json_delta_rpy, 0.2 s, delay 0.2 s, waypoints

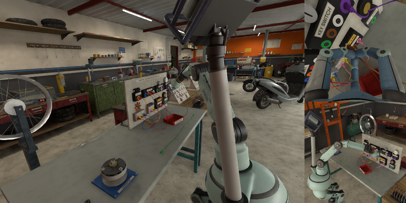R 591 -430 1043, 72 -6 -69, -69 -19 -70, 1, tips 0 -7 130, 8 3 133, -9 3 133. Base. Camera -164 689 1333, 63 -72 -28, -76 -65 -5

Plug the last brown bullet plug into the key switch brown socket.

{"arm": {"position": {"x": 44.2, "y": 14.7, "z": 3.9}, "rotation": {"roll": -1.2, "pitch": -1.1, "yaw": 3.6}, "grip": 0.00, "thumb": {"thumb_x": 0.0, "thumb_y": 2.2, "thumb_z": -1.4}, "index": {"index_x": -9.8, "index_y": -3.8, "index_z": -6.5}, "middle": {"middle_x": 10.0, "middle_y": -4.0, "middle_z": -7.0}}, "base": {"forward": -0.1, "left": 0.6, "turn_left": 0.0}}
